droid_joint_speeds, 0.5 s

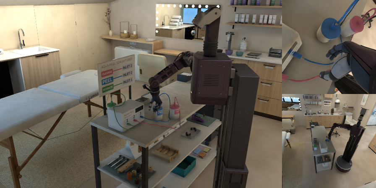R joints 46 81 -82 97 75 -63 151, 346 -422 981, 31 39 -87, -57 -65 -50, 42, tips 12 12 104, 20 66 105, 5 67 105, -8 34 56, -18 33 50. Torso joints 878. Base. Camera 219 1200 1713, 12 -93 -35, -99 -12 0

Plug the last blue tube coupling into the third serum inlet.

[0.10, 0.35, 0.15, 0.72, -0.02, -0.29, -0.08, 0.34, 0.000, 0.000, 0.000, 0.000, 0.000, 0.000, 0.000, 0.000, 0.000, 0.000, 0.000, 0.000, 0.000, 0.000, 0.000, 0.000, 0.000, 0.000, 0.000]
